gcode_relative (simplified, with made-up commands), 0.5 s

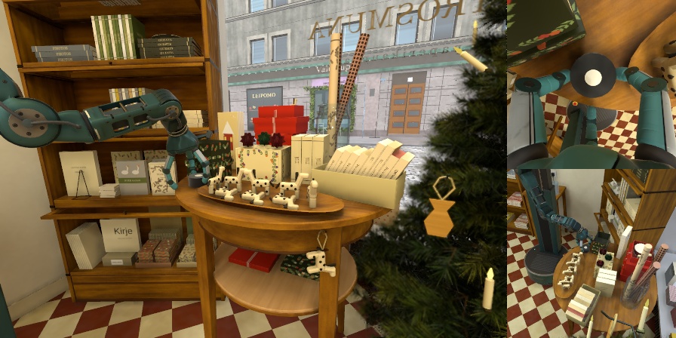R 262 494 339, 8 16 -98, 53 -84 -9, 81, tips 0 -42 152, 41 24 153, -49 28 153. Camera 760 -69 530, -43 87 -22, 90 44 -3

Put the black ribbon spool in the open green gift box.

G91 G1 X-13.7 Y-9.9 Z93.3 A-3.3 B2.5 C-3.8 S66.2
